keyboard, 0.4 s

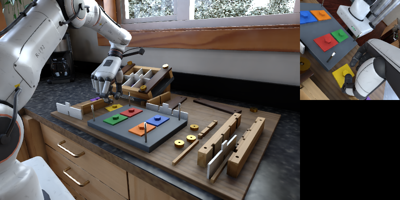R -167 287 815, 0 100 -1, -38 -1 -93, 13, tips 24 42 155, 25 91 156, 9 62 105, -14 57 94, -30 55 85. Base. Camera 334, -1 33 94, 100 3 0

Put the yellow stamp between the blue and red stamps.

> d1 f3 w1 x1
